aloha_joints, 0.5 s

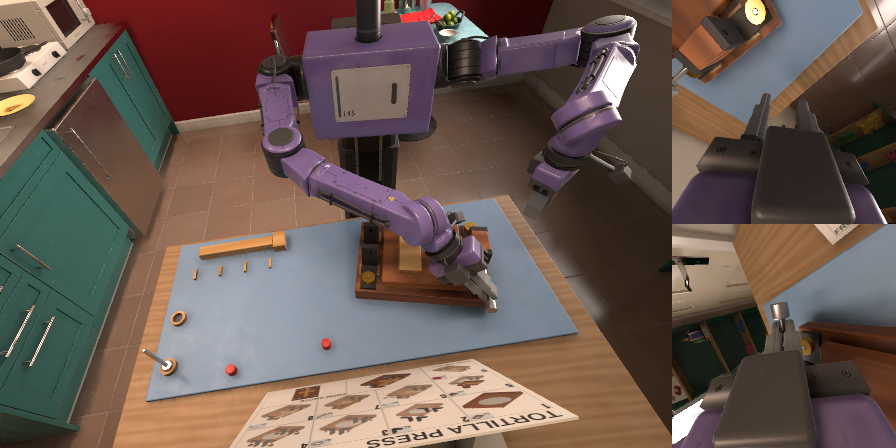R joints 84 -3 90 55 78 46 -124, 628 201 107, 33 65 -68, -9 -70 -71, 7. L joints 131 69 56 110 -41 -109 -68, 463 335 168, 0 0 -100, -65 76 0, 38. Torso joints 767. Base. Camera 950 -41 709, -65 -8 -76, -1 100 -9
[2.284, 1.209, 0.969, 1.916, -0.717, -1.902, -1.185, 0.40, 1.463, -0.052, 1.568, 0.957, 1.367, 0.806, -2.157, 0.07, 0.767, 0.000, 0.000, 0.000]

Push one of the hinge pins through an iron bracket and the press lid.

[2.284, 1.210, 0.969, 1.916, -0.717, -1.903, -1.185, 0.40, 1.469, -0.036, 1.557, 1.001, 1.346, 0.798, -2.109, 0.00, 0.767, 0.000, 0.000, 0.000]
